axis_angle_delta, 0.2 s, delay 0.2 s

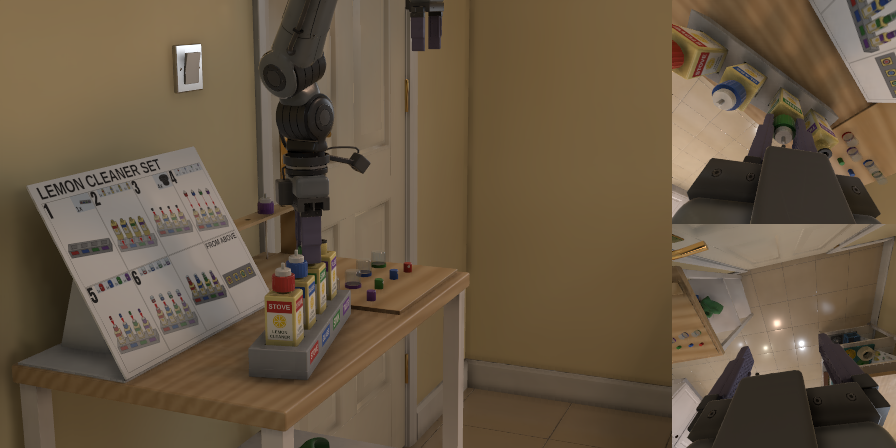R 348 -394 410, 0 0 -100, 0 -100 0, 94. L 219 467 133, 0 0 -100, 62 -78 0, 30. Base. Camera -476 1834 505, 42 -88 -21, -90 -43 -1

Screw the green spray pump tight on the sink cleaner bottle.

right position: 0.0 0.0 0.0
left position: 0.1 0.0 0.0; rotation: -0.01 -0.01 -1.00 49.6; gripper: 1.3
base: 0.0 0.0 0.0
